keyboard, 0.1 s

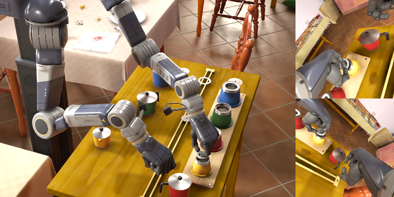R 36 1047 1056, 0 100 0, 94 0 -35, 5, tips 18 32 106, 18 62 108, 7 43 74, -10 40 66, -21 39 60. L 183 1088 1181, 0 100 0, -55 0 83, 0, tips 18 -34 107, 19 -52 108, 7 -45 63, -10 -43 56, -22 -42 51. Base. Camera 1159, 0 59 81, 100 0 0

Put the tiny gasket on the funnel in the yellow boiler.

-
